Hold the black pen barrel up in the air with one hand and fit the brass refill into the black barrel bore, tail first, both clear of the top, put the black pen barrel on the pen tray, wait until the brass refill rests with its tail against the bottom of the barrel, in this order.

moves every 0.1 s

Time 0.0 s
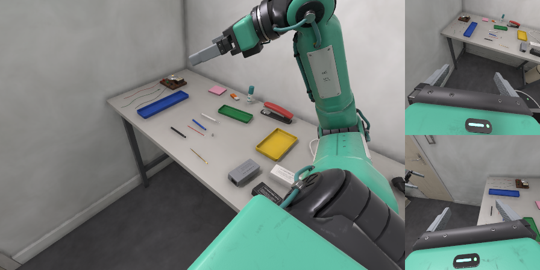C541 R503543370422550538543498590110e597592354 L378576325542554573584507446110e360595205

R500499498 L500499499
R500502499501499499500 L501499499
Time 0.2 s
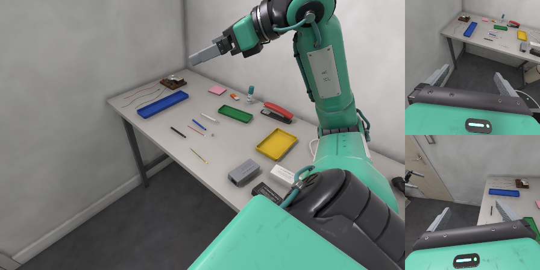C541 R503543370422550538543498590110e597592354 L378576325542554573584507446110e360595205

R500507500503498497494 L502499500501501501497
R500516501506496495500 L504500502502502502500
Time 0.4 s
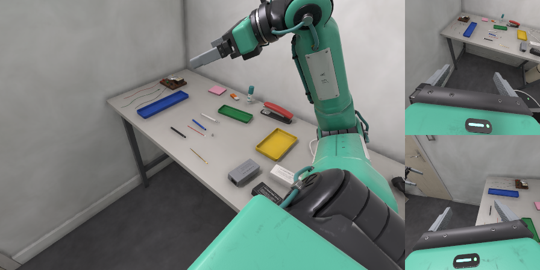C541 R503546370423551538541494591104e597594354 L379576326542554573583509445107e360595205

R500525502510494492496 L506500504502503503496
R499531503512492489500 L508500506503504504500
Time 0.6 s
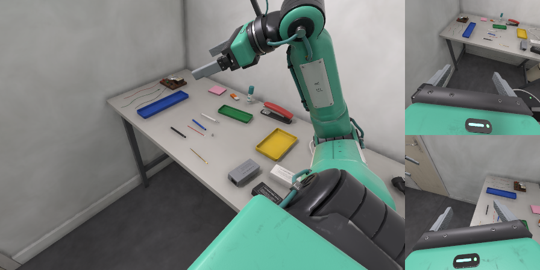C541 R502552371424553538535483592100e596599352 L380576327543554573582512443103e361595206

R499532503512491488495 L510500507504504505495
R500531503511491489500 L513501509504505506500
